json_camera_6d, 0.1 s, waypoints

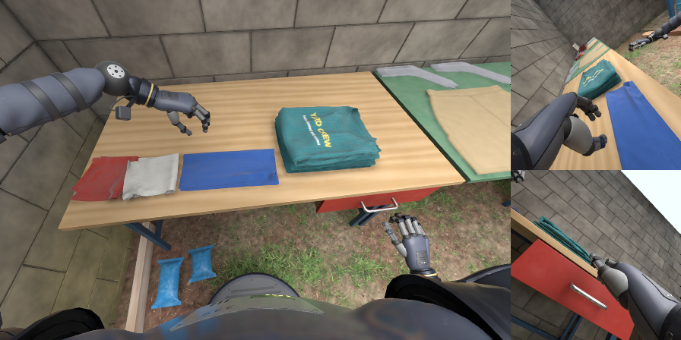R 439 186 646, -12 -42 90, -6 -90 -43, 0, tips 64 96 80, 23 81 105, 4 84 111, -13 79 106, -29 69 103. L -179 -123 591, 21 52 83, -95 29 5, 34, tips 15 -22 124, 23 -71 125, 6 -71 125, -10 -40 66, -21 -39 59. Base. Head -5 55. Camera 1371, 0 -57 -82
{"right": {"position": [0.439, 0.186, 0.646], "rotation": [-0.991, 0.105, -0.079, -0.062, -0.902, -0.428], "gripper": 0.000, "thumb": [0.064, 0.096, 0.080], "index": [0.023, 0.081, 0.105], "middle": [0.004, 0.084, 0.111], "ring": [-0.013, 0.079, 0.106], "little": [-0.029, 0.069, 0.103]}, "left": {"position": [-0.179, -0.123, 0.591], "rotation": [0.216, 0.799, -0.561, -0.954, 0.294, 0.052], "gripper": 0.034, "thumb": [0.015, -0.022, 0.124], "index": [0.023, -0.071, 0.125], "middle": [0.006, -0.071, 0.125], "ring": [-0.010, -0.040, 0.066], "little": [-0.021, -0.039, 0.059]}, "base": [0.000, 0.000, 0.000], "head": [-0.088, 0.960]}

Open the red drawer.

{"right": {"position": [0.432, 0.165, 0.670], "rotation": [-0.991, 0.109, -0.080, -0.066, -0.906, -0.418], "gripper": 0.000, "thumb": [0.064, 0.096, 0.079], "index": [0.023, 0.081, 0.105], "middle": [0.004, 0.084, 0.111], "ring": [-0.013, 0.079, 0.106], "little": [-0.029, 0.075, 0.105]}, "left": {"position": [-0.179, -0.123, 0.591], "rotation": [0.218, 0.799, -0.561, -0.954, 0.296, 0.052], "gripper": 0.034, "thumb": [0.015, -0.021, 0.124], "index": [0.023, -0.071, 0.125], "middle": [0.006, -0.072, 0.125], "ring": [-0.010, -0.040, 0.065], "little": [-0.021, -0.039, 0.059]}, "base": [0.000, 0.000, 0.000], "head": [-0.085, 0.960]}
